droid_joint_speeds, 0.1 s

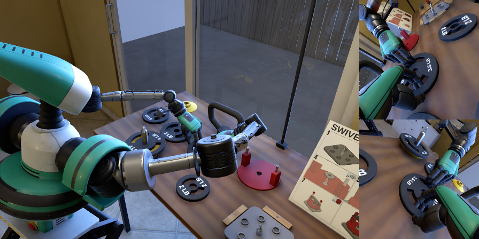R joints -54 124 47 71 153 -71 -96, 559 -321 16, -1 6 -100, 2 100 6, 13, tips 15 34 124, 24 62 125, 7 61 125, -10 42 56, -22 41 51. L joints 96 1 -85 58 104 -57 -41, 563 -176 16, 1 -5 -100, 0 100 -5, 13, tips 15 -39 124, 23 -66 125, 7 -67 125, -10 -40 61, -21 -40 55. Torso joints 148. Base. Camera -254 -705 803, 67 48 -56, 57 -82 -3

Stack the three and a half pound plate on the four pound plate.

[0.29, -0.07, 0.00, 0.12, -0.09, -0.14, 0.21, 1.00, 0.000, 0.000, 0.000, 0.000, 0.000, 0.000, 0.000, 0.000, 0.000, 0.000, 0.000, 0.000, 0.000, 0.000, 0.000, 0.16, 0.08, 0.10, 0.17, 0.00, -0.13, 0.17, 1.00, 0.000, 0.000, 0.000, 0.000, 0.000, 0.000, 0.000, 0.000, 0.000, 0.001, -0.005, -0.014, -0.004, -0.002, -0.010, 0.002, 0.000, 0.000, 0.00]
